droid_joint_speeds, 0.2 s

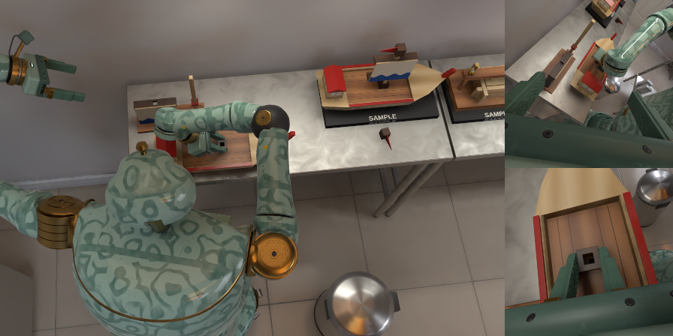R joints 106 -5 -114 92 -137 130 123, 433 -52 919, 16 -61 -78, -97 -26 0, 27. L joints 51 73 -5 110 -86 103 -40, 421 302 1190, 24 -79 -57, -78 -50 36, 110. Torso joints 293. Base. Camera -173 -206 2342, 36 3 -93, 16 -99 2

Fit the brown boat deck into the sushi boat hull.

[0.00, 0.02, 0.02, 0.02, 0.00, -0.01, 0.00, 0.56, -0.01, 0.00, 0.01, 0.01, 0.01, 0.00, 0.01, 0.00, 0.000, 0.000, 0.000, 0.00]
